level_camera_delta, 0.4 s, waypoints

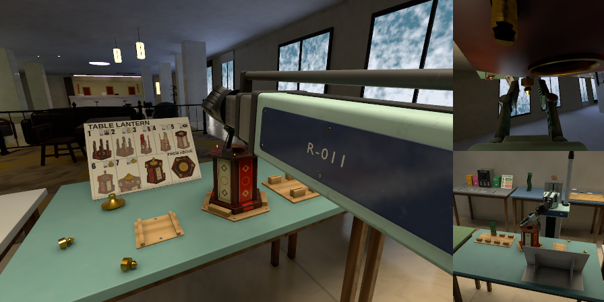R 87 153 692, 47 57 67, -82 0 57, 36. Camera 365, 0 26 97, 100 2 0

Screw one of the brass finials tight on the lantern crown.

R503503503460500528500
